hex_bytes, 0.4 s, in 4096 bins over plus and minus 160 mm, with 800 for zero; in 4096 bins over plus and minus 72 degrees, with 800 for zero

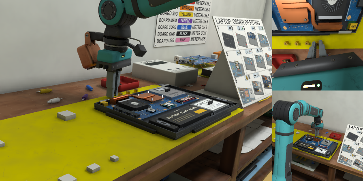R -43 250 870, 0 100 0, -45 1 -90, 11. Camera 1086, 3 27 96, 100 -10 0

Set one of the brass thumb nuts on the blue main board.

84F7FF7078027FA2EBFFF
